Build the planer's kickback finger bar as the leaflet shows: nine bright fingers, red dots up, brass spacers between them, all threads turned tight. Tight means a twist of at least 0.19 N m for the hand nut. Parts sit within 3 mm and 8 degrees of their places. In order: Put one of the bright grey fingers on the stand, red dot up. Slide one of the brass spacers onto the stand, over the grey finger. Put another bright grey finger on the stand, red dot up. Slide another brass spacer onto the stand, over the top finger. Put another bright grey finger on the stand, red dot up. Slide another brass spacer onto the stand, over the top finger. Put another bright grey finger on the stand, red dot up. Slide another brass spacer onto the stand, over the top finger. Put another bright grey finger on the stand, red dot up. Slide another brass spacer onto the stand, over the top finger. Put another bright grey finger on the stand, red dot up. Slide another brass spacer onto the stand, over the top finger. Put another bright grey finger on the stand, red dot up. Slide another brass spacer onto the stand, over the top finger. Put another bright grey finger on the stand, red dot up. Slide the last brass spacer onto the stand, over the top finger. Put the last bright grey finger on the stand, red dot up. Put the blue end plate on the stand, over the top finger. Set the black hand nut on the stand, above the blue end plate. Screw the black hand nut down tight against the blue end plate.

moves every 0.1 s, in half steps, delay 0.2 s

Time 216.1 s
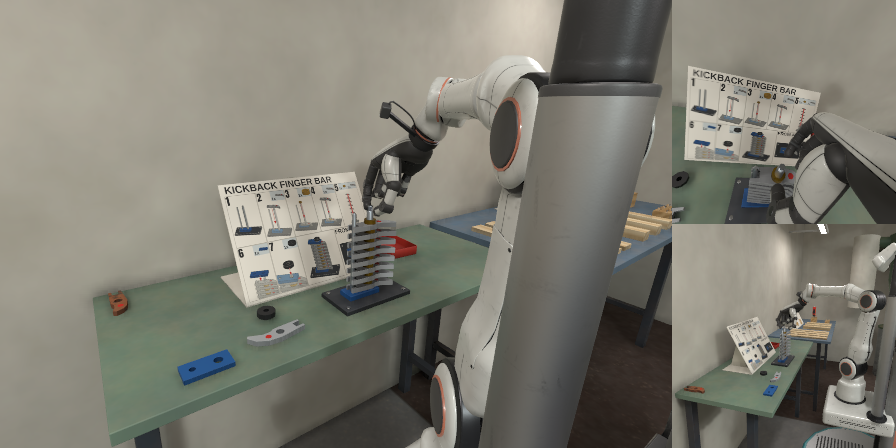C517 R524552455471595488476505597036t521527665i521608669m509561600r486558586l469557578e551501328

R400484431502494482500t501499501r500500503
R407500431502494482500t500499500r500501502
R413512430500494481500t499499500r500501502
R417518430500494481500
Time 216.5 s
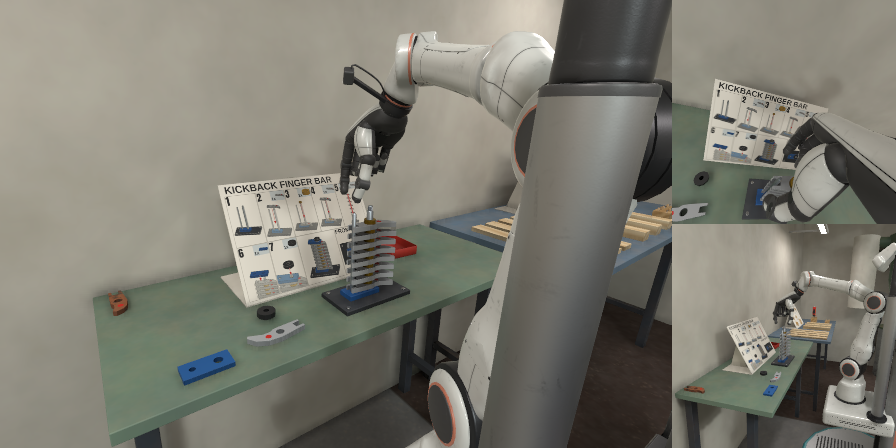C517 R509540444482598489474507596051t522517677i521617678m508562605r486556592l470555584e556502323

R424526430499494483500
R429540425500494481500
R438556417500494479500
R459578416501492477500
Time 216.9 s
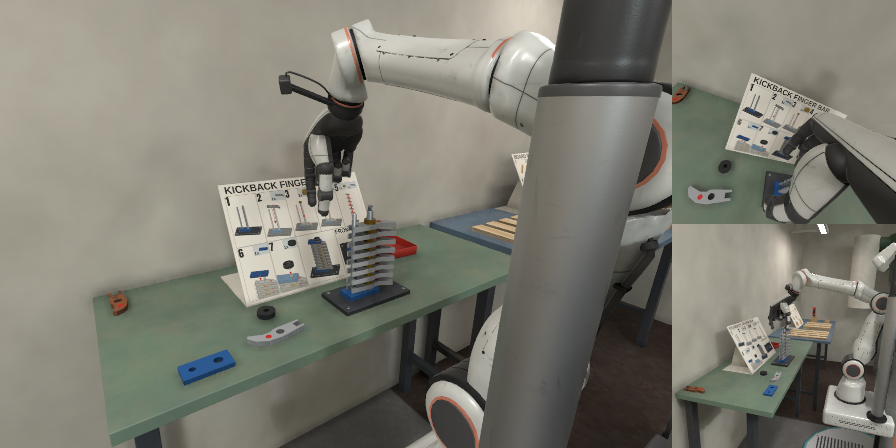C517 R492544429498599490472509596052t521516677i521617678m508562605r486557593l470555584e566503324

R484596417498492479500
R503610423498492480500
R513612433500494481500
R512608449499496485500
